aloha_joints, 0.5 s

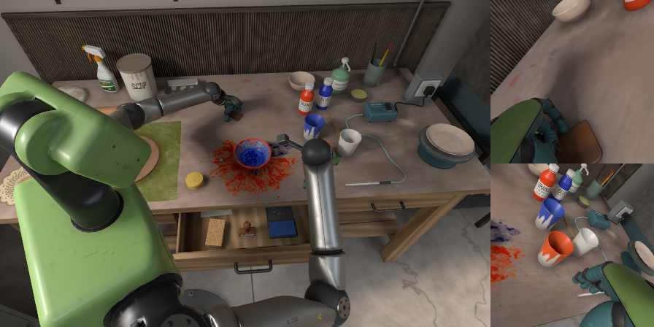R joints 58 14 -50 94 35 -89 33, 601 0 329, 0 0 -100, 93 36 0, 96, tips 15 -12 123, 21 106 124, 4 106 125, -13 107 122, -28 104 102. L joints 42 53 -41 63 51 -48 28, 643 529 151, 3 -8 -100, -93 -38 0, 30, tips 16 -16 107, 16 -79 108, 6 -44 72, -10 -40 64, -21 -39 58. Camera 109 -327 1036, 36 52 -77, 82 -57 1
[0.728, 0.924, -0.718, 1.091, 0.895, -0.838, 0.488, 0.31, 0.016, -0.016, 0.107, 0.016, -0.079, 0.108, 0.006, -0.044, 0.072, -0.010, -0.040, 0.064, -0.021, -0.039, 0.058, 1.010, 0.250, -0.865, 1.648, 0.603, -1.550, 0.579, 1.00, 0.015, -0.012, 0.123, 0.021, 0.106, 0.124, 0.004, 0.106, 0.125, -0.013, 0.107, 0.122, -0.028, 0.104, 0.102]

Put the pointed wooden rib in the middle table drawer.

[0.738, 0.940, -0.712, 1.121, 0.898, -0.873, 0.495, 0.15, 0.016, -0.020, 0.106, 0.017, -0.074, 0.107, 0.006, -0.044, 0.070, -0.010, -0.040, 0.063, -0.021, -0.040, 0.057, 1.010, 0.250, -0.865, 1.647, 0.603, -1.550, 0.579, 1.00, 0.015, -0.012, 0.123, 0.021, 0.106, 0.124, 0.004, 0.106, 0.125, -0.013, 0.107, 0.122, -0.028, 0.104, 0.102]
